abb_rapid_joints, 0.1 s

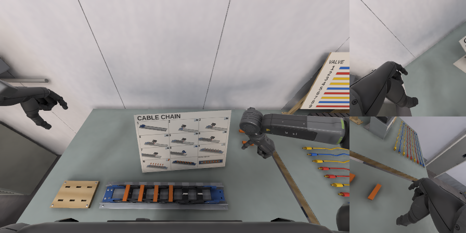R joints 91 61 -118 114 -109 102 -14, 329 -394 87, -1 0 -100, -36 -93 1, 59, tips 14 -4 124, 15 97 125, 7 43 74, -10 40 66, -22 39 60. L joints 108 97 -82 128 85 -79 30, 338 400 335, 1 0 -100, -100 1 -1, 48, tips 15 -3 124, 15 -90 126, 7 -43 74, -10 -40 66, -22 -39 60. Torso joints 397. Base. Head 0 48. Camera 68 0 627, 67 0 -74, 0 -100 0
T_ROB_R: MoveAbsJ [91.1,61.4,-118.1,113.8,-109.4,101.6,-13.5], vmax, fine, tool0;
T_ROB_R: g_MoveTo 59.3;
T_ROB_R: Set_thumb [14.5,-3.9,124.4];
T_ROB_R: Set_index [14.6,97.2,125.3];
T_ROB_R: Set_middle [6.7,43.5,73.7];
T_ROB_R: Set_ring [-10.2,40.0,66.3];
T_ROB_R: Set_little [-21.6,38.7,59.6];
T_ROB_L: MoveAbsJ [107.8,97.4,-81.9,127.6,85.1,-79.4,30.3], vmax, fine, tool0;
T_ROB_L: g_MoveTo 48.3;
T_ROB_L: Set_thumb [15.0,-3.2,124.5];
T_ROB_L: Set_index [14.9,-89.9,125.7];
T_ROB_L: Set_middle [6.5,-43.1,74.3];
T_ROB_L: Set_ring [-10.2,-39.7,65.9];
T_ROB_L: Set_little [-21.7,-38.7,59.6];
Set_torso [396.9];
Set_base [0.0,0.0,0.0];
Set_head [0.0,48.0];

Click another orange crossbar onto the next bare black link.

T_ROB_R: MoveAbsJ [91.2,58.9,-117.8,104.3,-113.1,97.5,-25.5], vmax, fine, tool0;
T_ROB_R: g_MoveTo 59.1;
T_ROB_R: Set_thumb [14.6,-3.9,124.4];
T_ROB_R: Set_index [14.6,97.2,125.4];
T_ROB_R: Set_middle [6.7,43.0,73.0];
T_ROB_R: Set_ring [-10.3,40.2,65.5];
T_ROB_R: Set_little [-21.4,38.7,59.6];
T_ROB_L: g_MoveTo 48.4;
T_ROB_L: Set_thumb [15.1,-3.5,124.5];
T_ROB_L: Set_middle [6.6,-43.1,74.4];
T_ROB_L: Set_ring [-10.3,-40.5,66.3];
T_ROB_L: Set_little [-21.4,-38.7,59.6];
Set_base [0.1,0.0,0.0];
Set_head [0.0,47.9];
